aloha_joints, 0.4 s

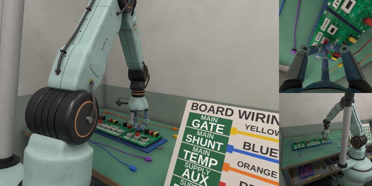R joints -19 21 113 -5 38 23, 405 142 72, 0 0 -100, 100 0 0, 0, tips 0 -7 143, 7 2 143, -7 2 143. Torso joints 243. Base. Camera -265 -402 401, 77 61 -19, 63 -78 1
[-0.325, 0.361, 1.966, -0.088, 0.660, 0.395, 0.00, 0.000, -0.007, 0.143, 0.007, 0.002, 0.143, -0.007, 0.002, 0.143, 0.243, 0.000, 0.000, 0.000]

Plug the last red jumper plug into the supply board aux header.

[-0.325, 0.384, 1.970, -0.091, 0.634, 0.398, 0.04, 0.000, 0.005, 0.136, -0.012, -0.007, 0.129, 0.013, -0.008, 0.129, 0.243, 0.000, 0.000, 0.000]
